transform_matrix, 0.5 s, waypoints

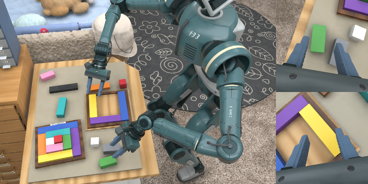R 534 -68 88, 39 49 -78, 78 -63 -1, 48. L 527 271 104, 64 -6 -77, -10 -100 0, 47. Base. Camera 638 885 1163, -21 -62 -75, -95 32 0
right matrix: 0.497 0.776 0.389 0.534 0.603 -0.631 0.487 -0.068 0.623 -0.008 -0.782 0.088; gripper: 0.048
left matrix: 0.765 -0.096 0.637 0.527 -0.074 -0.995 -0.061 0.271 0.640 0.000 -0.768 0.104; gripper: 0.047
base: 0.000 0.000 0.000

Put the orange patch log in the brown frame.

right matrix: 0.751 0.276 0.600 0.505 0.213 -0.961 0.177 -0.128 0.625 -0.005 -0.780 0.087
left matrix: 0.765 -0.095 0.637 0.527 -0.074 -0.995 -0.060 0.271 0.640 -0.001 -0.768 0.104
